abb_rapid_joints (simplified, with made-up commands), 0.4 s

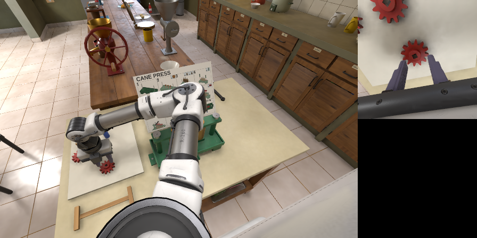R joints 37 91 -104 117 -95 76 82, 639 153 68, 0 1 -100, -2 -100 -1, 41. Torso joints 676. Base. Head -22 49. Camera 243 -29 685, 61 -25 -75, -37 -93 0
MoveAbsJ [36.9,91.3,-104.0,117.3,-95.1,76.4,81.9], v10, fine, tool0;
g_MoveTo 41.2;
Set_torso [675.7];
Set_base [0.0,0.0,0.0];
Set_head [-22.0,48.7];

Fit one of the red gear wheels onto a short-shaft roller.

MoveAbsJ [35.9,90.8,-104.8,116.7,-96.3,76.0,81.9], v30, fine, tool0;
Set_torso [674.7];
Set_base [-0.1,0.2,0.0];
